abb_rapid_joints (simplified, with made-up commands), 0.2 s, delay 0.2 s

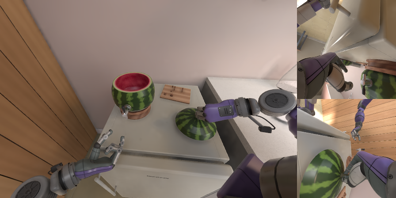R joints 131 137 -113 131 116 -45 -113, 304 -403 91, 68 -19 -70, 26 96 0, 0, tips 16 36 123, 16 55 125, 7 44 65, -10 42 57. L joints 64 48 -71 118 134 -20 137, 399 -58 94, 48 -81 34, 52 58 63, 20, tips 15 -23 124, 15 -72 125, 6 -44 74, -10 -41 66. Torso joints 412. Base. Head -33 41. Camera 164 -46 450, 63 -41 -66, -55 -84 0
T_ROB_R: MoveAbsJ [131.2,136.7,-112.5,131.3,115.6,-44.6,-112.8], v10, fine, tool0;
T_ROB_R: g_MoveTo 0.0;
T_ROB_R: Set_thumb [15.9,36.0,123.5];
T_ROB_R: Set_index [16.4,55.4,125.2];
T_ROB_R: Set_middle [6.8,43.9,64.6];
T_ROB_R: Set_ring [-10.4,41.8,56.7];
T_ROB_L: MoveAbsJ [63.8,48.5,-71.2,118.4,134.4,-20.0,137.2], v10, fine, tool0;
T_ROB_L: g_MoveTo 20.0;
T_ROB_L: Set_thumb [15.1,-22.8,124.2];
T_ROB_L: Set_index [15.1,-72.0,125.4];
T_ROB_L: Set_middle [6.4,-43.6,74.2];
T_ROB_L: Set_ring [-10.0,-40.6,65.7];
Set_torso [411.7];
Set_base [0.0,0.0,0.0];
Set_head [-33.1,40.9];

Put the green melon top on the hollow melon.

T_ROB_R: MoveAbsJ [129.0,127.0,-99.0,135.6,112.4,-44.1,-92.6], v300, fine, tool0;
T_ROB_R: Set_thumb [20.6,72.9,103.5];
T_ROB_R: Set_index [24.9,18.1,100.6];
T_ROB_R: Set_middle [6.8,44.9,62.3];
T_ROB_R: Set_ring [-10.3,42.5,55.9];
T_ROB_L: MoveAbsJ [63.4,48.4,-71.0,118.1,134.5,-20.2,136.8], v10, fine, tool0;
T_ROB_L: g_MoveTo 19.9;
T_ROB_L: Set_thumb [15.3,-22.9,124.2];
T_ROB_L: Set_index [15.0,-72.1,125.4];
T_ROB_L: Set_middle [6.3,-43.7,74.7];
T_ROB_L: Set_ring [-9.9,-40.6,65.8];
Set_torso [413.1];
Set_base [0.0,-0.1,0.0];
